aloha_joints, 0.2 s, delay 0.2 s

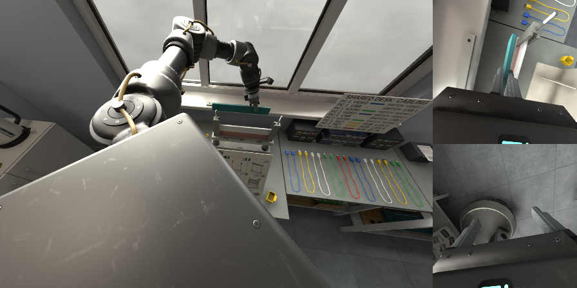R joints 14 48 -117 81 7 -31 149, 59 -402 654, 0 0 -100, -71 -71 1, 110. L joints 91 53 -111 80 -50 8 -100, 612 420 1056, 27 -23 -94, -64 -77 0, 8. Torso joints 924. Base. Head 55 57. Camera 91 57 1607, 32 45 -83, 82 -58 0
[1.587, 0.927, -1.942, 1.405, -0.865, 0.139, -1.744, 0.08, 0.244, 0.840, -2.042, 1.412, 0.127, -0.550, 2.599, 1.00, 0.924, 0.000, 0.000, 0.000, 0.957, 0.988]

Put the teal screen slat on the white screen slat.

[1.600, 0.857, -1.908, 1.468, -0.904, 0.091, -1.662, 0.00, 0.243, 0.840, -2.042, 1.414, 0.128, -0.552, 2.599, 1.00, 0.924, 0.000, 0.000, 0.000, 0.957, 0.988]
